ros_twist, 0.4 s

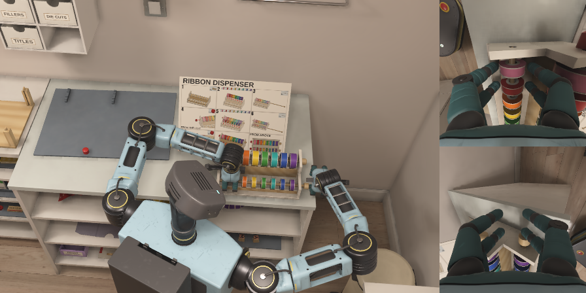R 619 -214 62, 53 25 -81, -73 -34 -59, 30, tips 19 -23 131, 19 23 132, -19 22 131, -19 -22 131. L 470 66 51, 23 11 -97, 88 41 26, 44, tips 19 30 131, 19 -30 131, -19 -30 131, -19 30 131. Base. Camera -501 -384 1544, 57 29 -77, 48 -88 2

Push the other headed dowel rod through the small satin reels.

right_twist: {linear: {x: 0.000, y: 0.000, z: 0.000}, angular: {x: 0.00, y: 0.00, z: 0.00}}
right_gripper: {position: 0.029}
right_thumb: {thumb_x: 0.000, thumb_y: 0.000, thumb_z: 0.000}
right_index: {index_x: 0.000, index_y: 0.000, index_z: 0.000}
right_middle: {middle_x: 0.000, middle_y: 0.000, middle_z: 0.000}
right_ring: {ring_x: 0.000, ring_y: 0.000, ring_z: 0.000}
left_twist: {linear: {x: 0.000, y: 0.000, z: 0.000}, angular: {x: 0.00, y: 0.00, z: 0.00}}
left_gripper: {position: 0.024}
left_thumb: {thumb_x: 0.000, thumb_y: -0.012, thumb_z: -0.002}
left_index: {index_x: 0.000, index_y: 0.017, index_z: -0.004}
left_middle: {middle_x: 0.000, middle_y: 0.018, middle_z: -0.005}
left_ring: {ring_x: 0.000, ring_y: -0.019, ring_z: -0.005}
cmd_vel: {linear: {x: 0.000, y: 0.000}, angular: {z: 0.000}}
